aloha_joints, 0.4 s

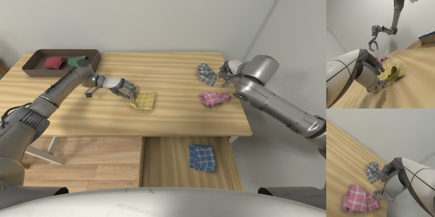R joints 25 55 -34 127 22 -77 58, 611 -288 982, 17 0 -99, 99 0 17, 36, tips 14 25 134, 25 77 135, 7 77 135, -11 77 131. L joints 38 42 -33 68 129 -78 -90, 612 183 861, -7 -61 -79, 8 78 -61, 24, tips 15 -30 134, 25 -71 135, 6 -71 136, -11 -71 131. Torso joints 772. Base. Head 0 56. Camera 127 0 1459, 56 0 -83, 0 -100 0
[0.668, 0.725, -0.581, 1.186, 2.253, -1.359, -1.565, 0.24, 0.015, -0.030, 0.134, 0.025, -0.071, 0.135, 0.006, -0.071, 0.136, -0.011, -0.071, 0.131, 0.429, 0.965, -0.596, 2.224, 0.387, -1.344, 1.016, 0.34, 0.014, 0.025, 0.134, 0.025, 0.077, 0.135, 0.007, 0.077, 0.135, -0.011, 0.077, 0.131, 0.772, 0.000, 0.000, 0.000, 0.001, 0.976]

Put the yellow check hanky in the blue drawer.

[0.675, 0.772, -0.597, 1.275, 2.224, -1.320, -1.498, 0.32, 0.014, -0.026, 0.134, 0.025, -0.076, 0.135, 0.006, -0.076, 0.136, -0.011, -0.076, 0.131, 0.428, 0.965, -0.596, 2.225, 0.387, -1.344, 1.016, 0.34, 0.014, 0.025, 0.134, 0.025, 0.076, 0.135, 0.007, 0.076, 0.135, -0.011, 0.077, 0.131, 0.772, 0.000, 0.000, 0.000, 0.001, 0.976]
